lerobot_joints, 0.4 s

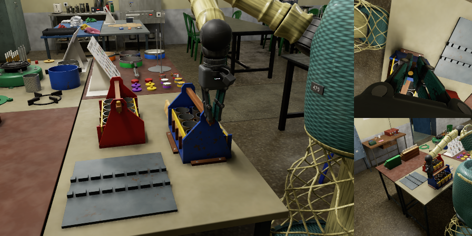R joints 122 28 64 124 109 68 -4, 547 4 987, 0 -1 -100, 100 0 0, 13. Torso joints 607. Base. Camera 808 785 1337, -17 -90 -41, -98 20 -1
{"j1.pos": 122.3, "j2.pos": 27.9, "j3.pos": 63.7, "j4.pos": 124.3, "j5.pos": 109.4, "j6.pos": 67.6, "j7.pos": -4.2, "grip.pos": 12, "t1.pos": 607.5, "forward.pos": 0.0, "left.pos": 0.0, "turn_left.pos": 0.0}

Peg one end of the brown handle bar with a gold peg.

{"j1.pos": 122.3, "j2.pos": 27.9, "j3.pos": 63.7, "j4.pos": 124.3, "j5.pos": 109.4, "j6.pos": 67.6, "j7.pos": -4.2, "grip.pos": 25, "t1.pos": 607.5, "forward.pos": 0.0, "left.pos": 0.0, "turn_left.pos": 0.0}
